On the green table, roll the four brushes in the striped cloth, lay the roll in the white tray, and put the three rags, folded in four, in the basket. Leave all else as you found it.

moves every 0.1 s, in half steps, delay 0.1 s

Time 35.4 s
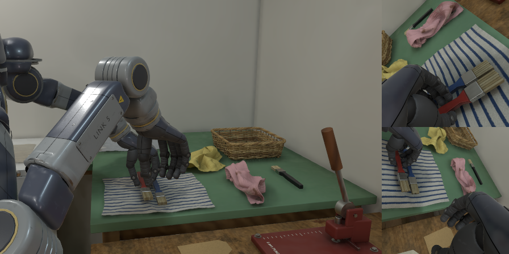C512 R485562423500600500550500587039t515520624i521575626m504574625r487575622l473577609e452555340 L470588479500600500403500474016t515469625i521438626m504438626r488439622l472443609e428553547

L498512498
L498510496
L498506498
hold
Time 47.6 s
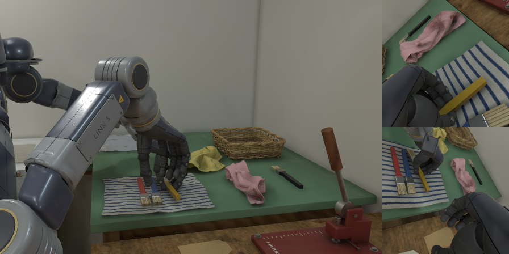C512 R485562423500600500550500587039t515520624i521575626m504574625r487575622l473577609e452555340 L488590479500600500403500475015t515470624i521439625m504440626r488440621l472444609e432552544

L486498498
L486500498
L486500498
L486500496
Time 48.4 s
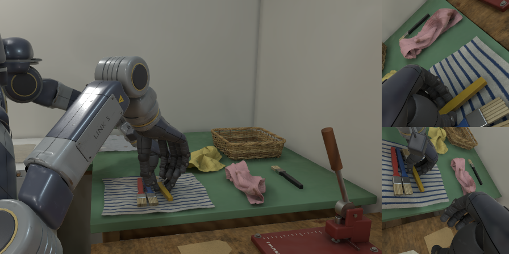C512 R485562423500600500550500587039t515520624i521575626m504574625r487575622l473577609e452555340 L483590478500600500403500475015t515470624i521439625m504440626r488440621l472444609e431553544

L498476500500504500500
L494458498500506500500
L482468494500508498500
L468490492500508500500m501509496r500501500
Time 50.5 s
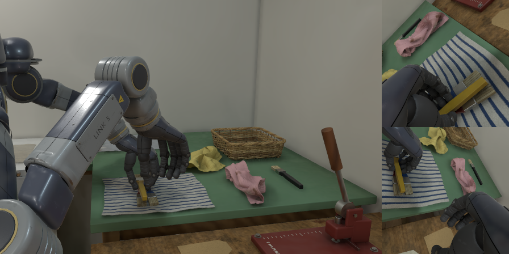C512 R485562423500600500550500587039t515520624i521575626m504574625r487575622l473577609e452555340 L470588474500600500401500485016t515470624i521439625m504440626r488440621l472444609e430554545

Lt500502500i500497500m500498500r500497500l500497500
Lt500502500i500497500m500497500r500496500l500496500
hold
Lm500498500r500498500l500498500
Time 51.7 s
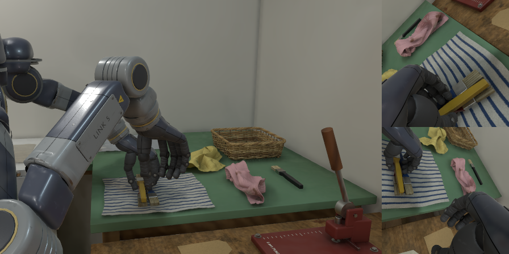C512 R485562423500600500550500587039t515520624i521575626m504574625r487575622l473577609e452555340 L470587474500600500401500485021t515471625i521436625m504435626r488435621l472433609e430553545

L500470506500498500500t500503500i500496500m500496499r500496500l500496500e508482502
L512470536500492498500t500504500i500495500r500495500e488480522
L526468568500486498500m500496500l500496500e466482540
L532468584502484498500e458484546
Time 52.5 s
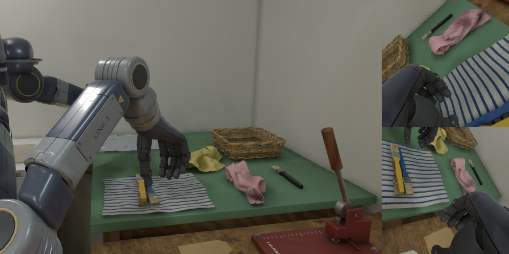C512 R485562423500600500550500587039t515520624i521575626m504574625r487575622l473577609e452555340 L479573497502600500405502469029t515475625i521431625m504431626r488430622l472428609e419546557

L530468584502482498500e470482524
L532468584500482498500e472484520
L530470578500484496500e476484516
L516482548e488492506
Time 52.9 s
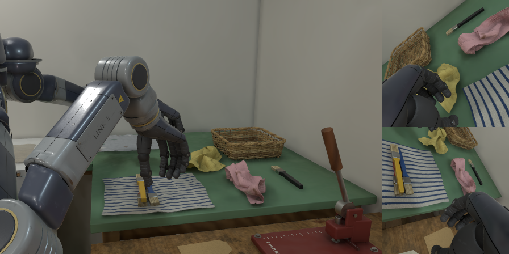C512 R485562423500600500550500587039t515520624i521575626m504574625r487575622l473577609e452555340 L485567514503600501409504458029t515475625i521431625m504431626r488430622l472428609e414543561

hold
L500498500
hold
B500500499
B500500490
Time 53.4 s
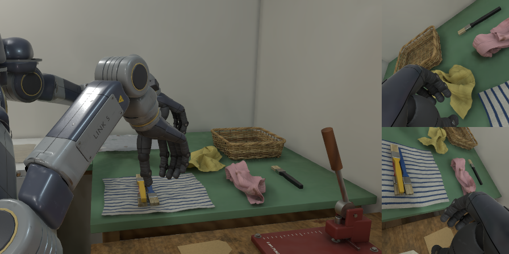C512 R485562423500600500550500587039t515520624i521575626m504574625r487575622l473577609e452555340 L487565520505600502411505455029t515475625i521431625m504431626r488430622l472428609e412543562

B500500475
B499500458
L498498496 B499500445
B500500437
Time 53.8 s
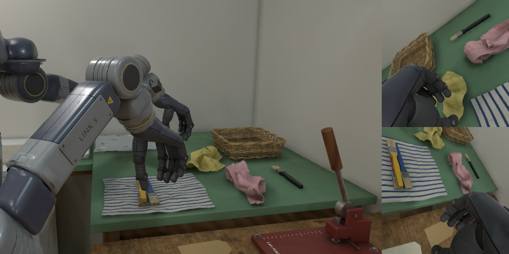C512 R482562414500600500558500582039t515520624i521575626m504574625r487575622l473577609e439555332 L494565509505600501407505463029t515475625i521431625m504431626r488430622l472428609e425543557

B500500435
B500500440
B500500450
B500500464
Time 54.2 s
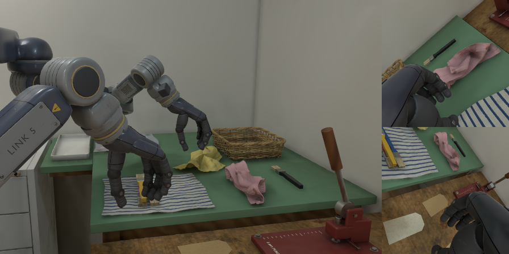C512 R477562396500600500571500571039t515520624i521575626m504574625r487575622l473577609e423555324 L504565488505600501402505480029t515475625i521431625m504431626r488430622l472428609e442543548

B500500480
hold
hold
hold
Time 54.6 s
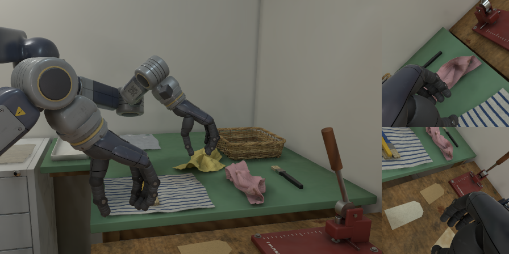C512 R473562389500600500576500565039t515520624i521575626m504574625r487575622l473577609e415555321 L507565479505600500401505487029t515475625i521431625m504431626r488430622l472428609e450543544

hold
hold
L536502516500498500500
L574506534500496500500
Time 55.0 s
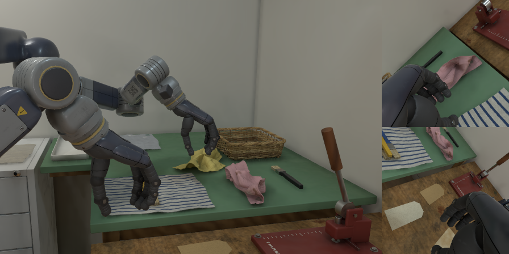C512 R473562389500600500575500566039t515520624i521575626m504574625r487575622l473577609e415555321 L508565480505600500401505487029t515475625i521431625m504431626r488430622l472428609e449543544

L590508542500496500500e506494496
L590508540e512488492
L588508540500496498500
L588508540
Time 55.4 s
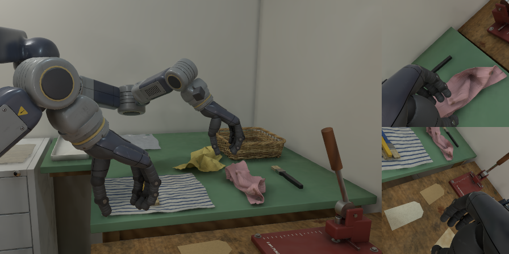C512 R473562389500600500576500566039t515520624i521575626m504574625r487575622l473577609e415555321 L528567489504600500401504484029t515475625i521431625m504431626r488430622l472428609e451541543

L590506540502496498500
L590506540502496498500e528486472
L590506540500496498500e530484468
L586508540500496498500e532482464
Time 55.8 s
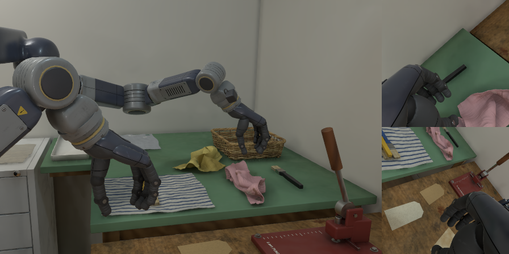C512 R473562389500600500576500566039t515520624i521575626m504574625r487575622l473577609e415555321 L547568498504600501402504481029t515475625i521431625m504431626r488430622l472428609e456540538

L574516534500496498500
L562524526
L556528524
L554530524500498498500
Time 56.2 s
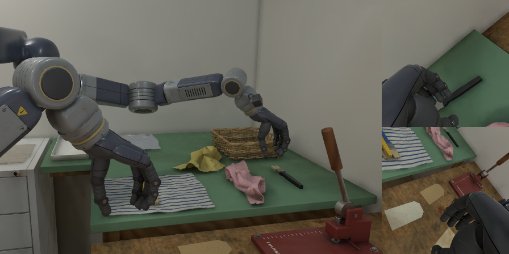C512 R473562389500600500576500566039t515520624i521575626m504574625r487575622l473577609e415555321 L563573505504600501402504479029t515475625i521431625m504431626r488430622l472428609e462537530

L556528524
L552526520
L532516512502498498500
hold
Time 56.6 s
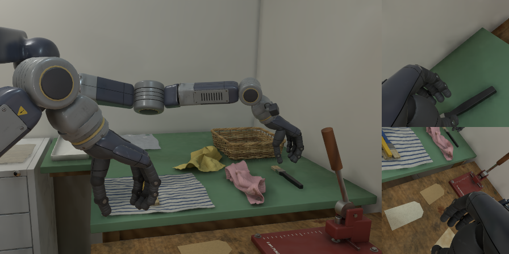C512 R473562389500600500576500566039t515520624i521575626m504574625r487575622l473577609e415555321 L574579510504600501403504478029t515475625i521431625m504431626r488430622l472428609e468536519

hold
hold
L500524496500500502500
L502546494
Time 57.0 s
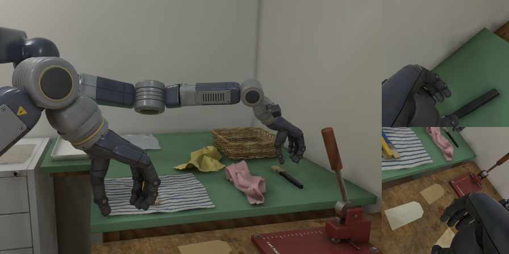C512 R473562389500600500575500566039t515520624i521575626m504574625r487575622l473577609e415555321 L575580510505600502403505477029t515475625i521431625m504431626r488430622l472428609e469535518

L500540494498500502500
L498522498
L496516500
L496516502
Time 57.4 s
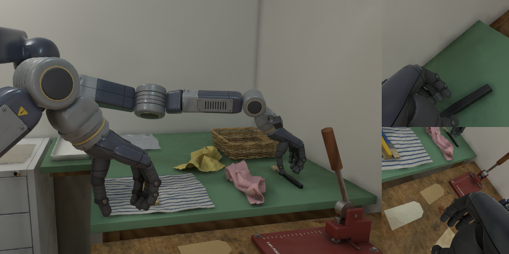C512 R473562389500600500576500566039t515520624i521575626m504574625r487575622l473577609e415555321 L575588509503600501403503477029t515475625i521431625m504431626r488430622l472428609e470538514

L498514500
L498514500
L496508500
hold
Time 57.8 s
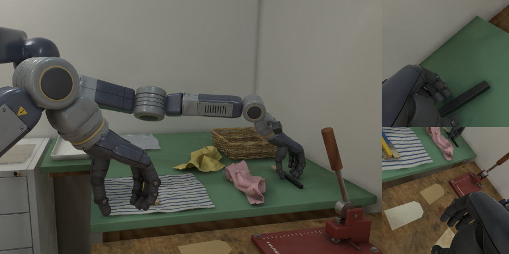C512 R473562389500600500576500566039t515520624i521575626m504574625r487575622l473577609e415555321 L576591509503600501403503477029t515475625i521431625m504431626r488430622l472428609e470539513

hold
Lt500494500i500504500m500505500r500504500l500504500
Lr500505500l500505500
Lt500494500i500504500m500506500l500505500
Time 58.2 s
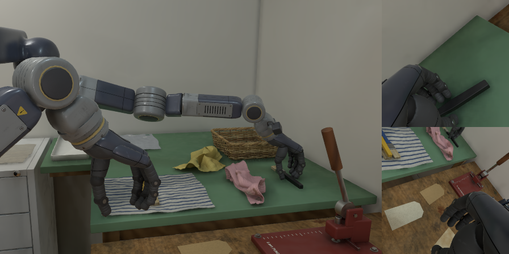C512 R473562389500600500576500566039t515520624i521575626m504574625r487575622l473577609e415555321 L575591509504600501403504477025t515473625i521433625m504433626r488432622l472430609e470540514

Lt500495500i500505500m500506500r500505500l500506500
Lt500498500m500506500r500505500l500506500
Lt500500499i500505500m500500499r500505500l501506500
Li500505500r500499500l501506500
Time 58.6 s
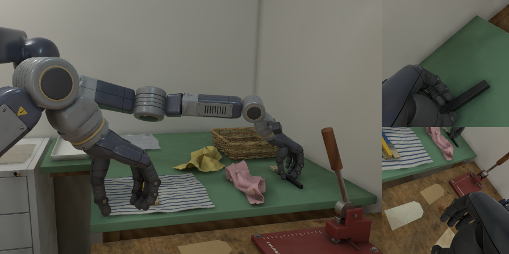C512 R473562389500600500576500566039t515520624i521575626m504574625r487575622l473577609e415555321 L575591509504600501403504477018t515470625i521438625m504438626r488437622l472437609e470540514

Lt500496499i500501500m500502499r500501500
Lt500490498i500502499m500505499
Lt501485497i500504498m500506499r500502499
Lt501483495i500507497r500503499
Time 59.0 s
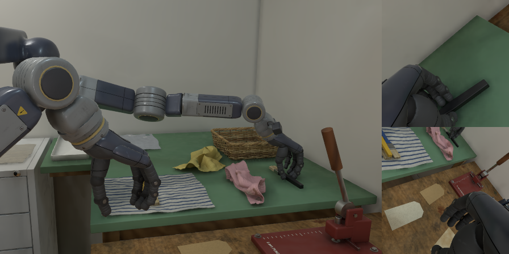C512 R473562389500600500576500566039t515520624i521575626m504574625r487575622l473577609e415555321 L575591509504600501403504477016t516470625i521438626m504438625r488438622l473442609e470540514

Li500508497m500506498
Lr500502500
Lt500485496
hold
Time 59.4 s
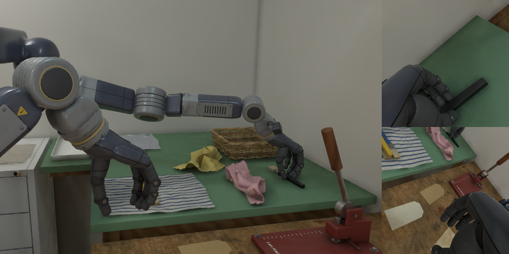C512 R473562389500600500576500566039t515520624i521575626m504574625r487575622l473577609e415555321 L575591509503600501403504477015t516469624i521438625m504439626r488439622l473442609e470540514

hold
L498488500
L496480500
L496474500
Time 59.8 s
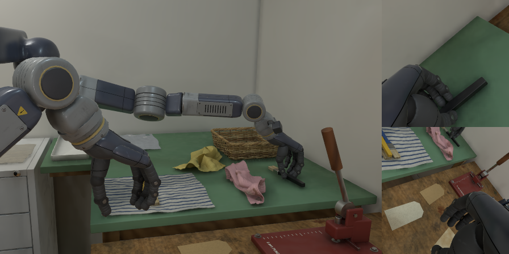C512 R473562389500600500576500566039t515520624i521575626m504574625r487575622l473577609e415555321 L576590509504600501403504477015t516469625i521438625m504439626r488439622l473442609e470539514

L494472500
L484458496e494484524
L470446492
L462438488
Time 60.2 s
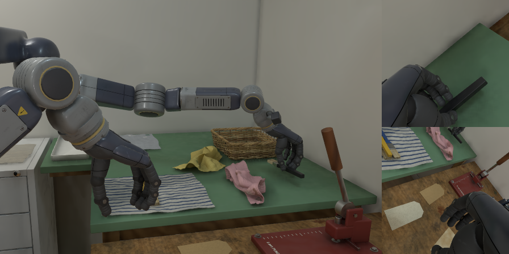C512 R473562389500600500576500566039t515520624i521575626m504574625r487575622l473577609e415555321 L574582508504600501403504477015t516469625i521438625m504439626r488439622l473442609e469537517

L458442486t499485495r500502499
L442462482
L424486476500502502500
L416498474e466520548
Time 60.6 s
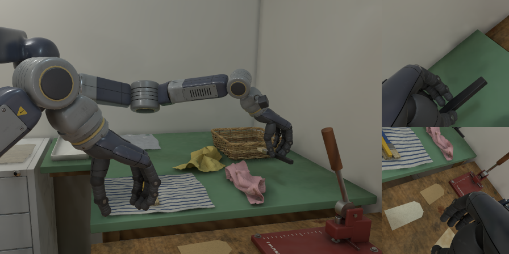C512 R473562389500600500576500566039t515520624i521575626m504574625r487575622l473577609e415555321 L563573504504600501403504477015t516469625i521438625m503439626r487440621l473442609e464536527

L414500472e468516542
L414498472e468518536
L414500472e470518530
L414498472500502504500t498485496i499508498m501507497r500501500e474516524
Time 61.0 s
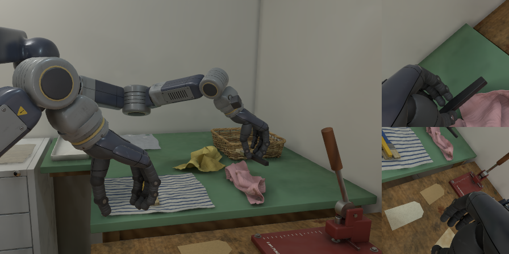C512 R473562389500600500575500566039t515520624i521575626m504574625r487575622l473577609e415555321 L542572497504600501403504478015t516469625i521438625m503439626r487440621l473442609e454542539

L414498472e476514522
L416498472e478512518
L416500472e478510518
L414500472
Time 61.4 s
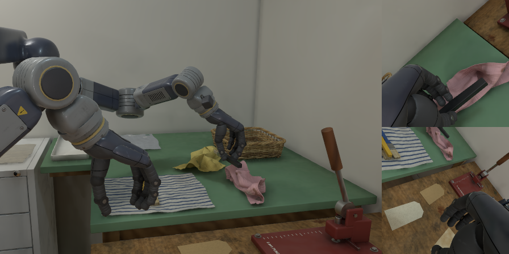C512 R473562389500600500576500566039t515520624i521575626m504574625r487575622l473577609e415555321 L524572491503600501402503479015t515469625i521439625m504439626r487439622l473442609e449544544

L416500472500502504500
L420506474
L424514476498504502500
L424518476498504502500e482516508
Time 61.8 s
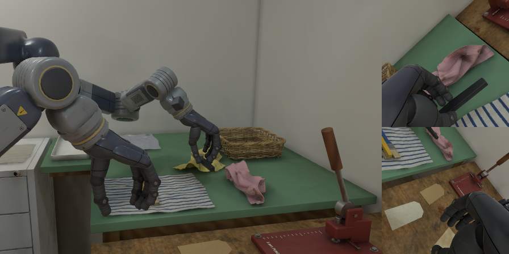C512 R473562389500600500576500566039t515520624i521575626m504574625r487575622l473577609e415555321 L509573486502600501402502480015t515469625i521439625m504439626r487439622l473442609e446547545

L424518476500504502500
L426518478500504502500
L426518476500504504500
L426518476e498512496
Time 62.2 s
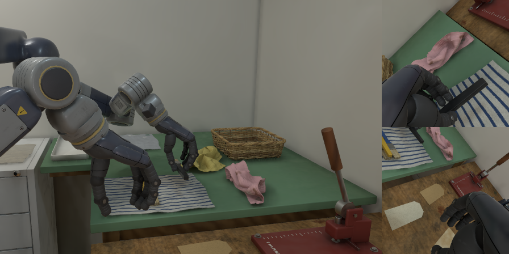C512 R473562389500600500576500566039t515520624i521575626m504574625r487575622l473577609e415555321 L493577480501600500402501483015t515469625i521439625m504439626r487439622l473442609e442551546

L430516478500504502500
L456510488
hold
L498498500
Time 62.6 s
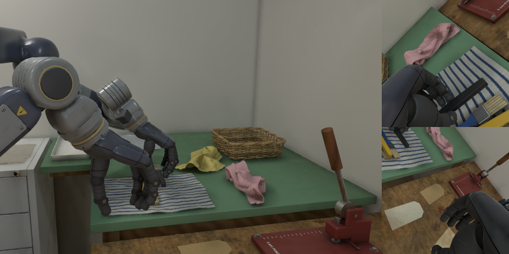C512 R473562389500600500576500566039t515520624i521575626m504574625r487575622l473577609e415555321 L481580477500600500401500485015t515469625i521439625m504439626r487439622l473442609e441554546

hold
L498500500
L488506498
L478512494500502500500
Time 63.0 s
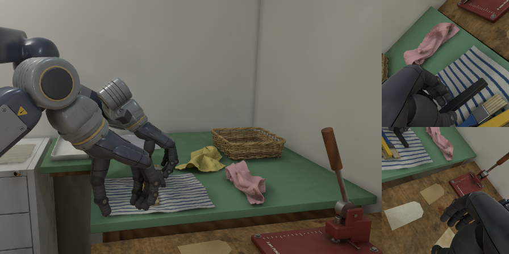C512 R473562389500600500576500566039t515520624i521575626m504574625r487575622l473577609e415555321 L481580477500600500401500485015t515469625i521439625m504439626r487439622l473442609e441554545

L472514494500504500500
L474512494500504500500
L484510496
L494508500
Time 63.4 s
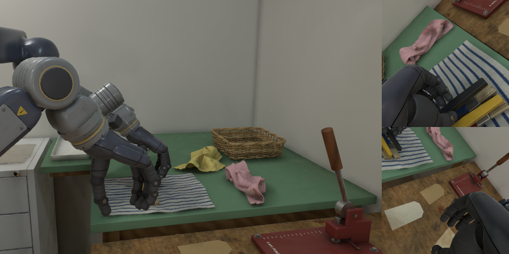C512 R473562389500600500576500566039t515520624i521575626m504574625r487575622l473577609e415555321 L476583475500600500401500487015t515469625i521439625m504439626r487439622l473442609e439556545

L498508500t500485495
L498506500
L498506500
L498506500t500489497i500506498m500506497
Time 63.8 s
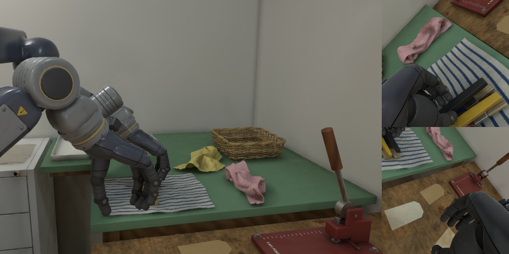C512 R473562389500600500576500566039t515520624i521575626m504574625r487575622l473577609e415555321 L476585475500600500401500487015t515469625i521439625m504439626r487439622l473442609e438557546

Lt500496499i500502499m500502499r500501500
Lt500501500i500499500m500499500r500499500l500499500
Lt500502500i500498500m500498500r500497500l500497500
Lt500503500i500498500m500497500r500497500
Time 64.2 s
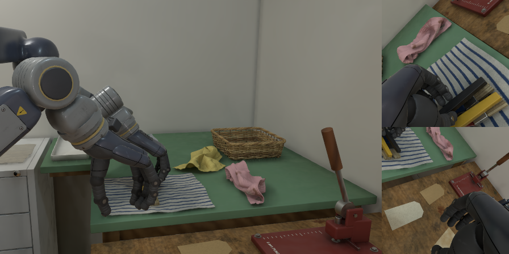C512 R473562389500600500576500566039t515520624i521575626m504574625r487575622l473577609e415555321 L476585475500600500401500487018t515470625i521437625m504437626r487439622l473442609e438557546

Ll500497500
Li500499500
Lt500504501
Li500501500
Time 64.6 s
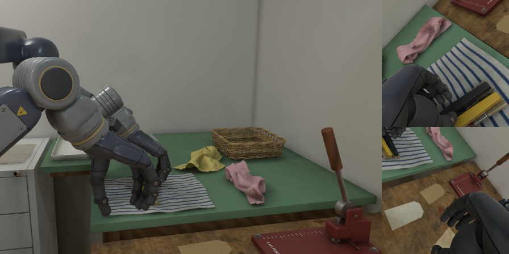C512 R473562389500600500576500566039t515520624i521575626m504574625r487575622l473577609e415555321 L476585475500600500401500487020t515470624i521435625m504435626r487436622l473439609e438558546

Lt500504501i500501500
Lt500504501
Lt500505501
L496494502
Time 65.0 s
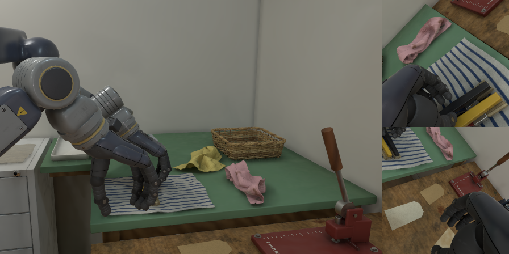C512 R473562389500600500576500566039t515520624i521575626m504574625r487575622l473577609e415555321 L476585475500600500401500487020t515471624i521436625m504435626r487436622l473438609e438558546

L496484502
L498478500t500501500r500499500l500497500
L498474504t500501500i500496500m500497500r500495500l500492500
L494464534500506500500t500502499i500494500m500495500r500493500l500489500e472478532
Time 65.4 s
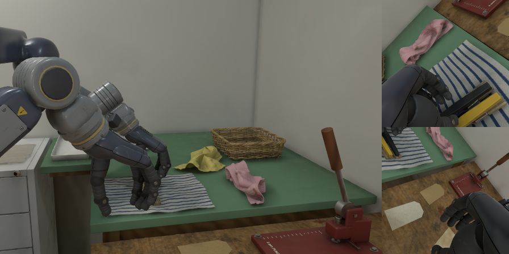C512 R473562389500600500576500566039t515520624i521575626m504574625r487575622l473577609e415555321 L476581475500600500401500487025t515475625i521435625m504434626r487435622l473435609e440556545

L490452566500512500500
L488448580500516500500i500497500
L488452576500514500500
L492470546500508498500
